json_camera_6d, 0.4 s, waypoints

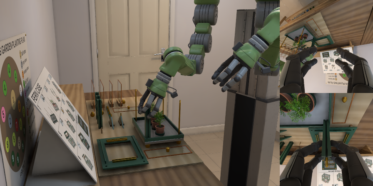R 18 82 1126, -47 87 11, 25 26 -93, 13, tips 19 -14 145, 18 15 145, -18 6 144, -18 -4 144. L 266 -37 913, -63 71 32, -19 26 -95, 52, tips 18 34 147, 18 -33 146, -18 -33 146, -18 34 146. Base. Camera 550, -1 -96 -27
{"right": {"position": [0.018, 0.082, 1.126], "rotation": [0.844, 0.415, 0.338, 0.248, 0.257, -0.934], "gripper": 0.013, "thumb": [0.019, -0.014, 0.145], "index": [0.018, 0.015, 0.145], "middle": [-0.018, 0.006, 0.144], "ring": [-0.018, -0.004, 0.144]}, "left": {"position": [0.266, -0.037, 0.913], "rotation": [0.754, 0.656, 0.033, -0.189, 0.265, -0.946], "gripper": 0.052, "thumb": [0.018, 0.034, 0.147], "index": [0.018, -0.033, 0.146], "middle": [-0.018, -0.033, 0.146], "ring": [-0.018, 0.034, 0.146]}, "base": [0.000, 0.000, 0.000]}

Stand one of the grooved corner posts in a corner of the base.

{"right": {"position": [0.018, 0.082, 1.127], "rotation": [0.844, 0.415, 0.339, 0.249, 0.258, -0.934], "gripper": 0.019, "thumb": [0.019, -0.018, 0.146], "index": [0.018, 0.018, 0.146], "middle": [-0.018, 0.008, 0.144], "ring": [-0.018, -0.006, 0.144]}, "left": {"position": [0.266, -0.037, 0.913], "rotation": [0.755, 0.655, 0.033, -0.189, 0.266, -0.945], "gripper": 0.052, "thumb": [0.018, 0.034, 0.146], "index": [0.018, -0.034, 0.146], "middle": [-0.018, -0.034, 0.146], "ring": [-0.018, 0.034, 0.146]}, "base": [0.000, 0.000, 0.000]}
